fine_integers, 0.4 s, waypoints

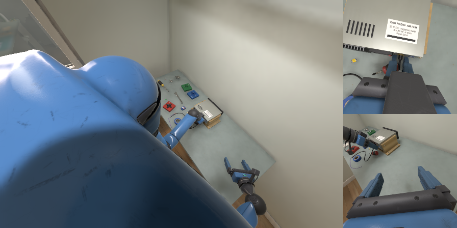R 460 -59 167, 59 63 -51, 72 -69 -3, 94. L 562 298 68, 55 -4 -83, -7 -100 0, 19. Camera 72 57 900, 32 44 -84, 81 -59 0
45963,-5918,16713,-22330,-9275,-12613,9400,56243,29759,6753,29879,-1037,9041,1926

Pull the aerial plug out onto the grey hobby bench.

45949,-5922,16743,-22329,-9275,-12616,9400,56183,29763,6733,29885,-1030,9046,26
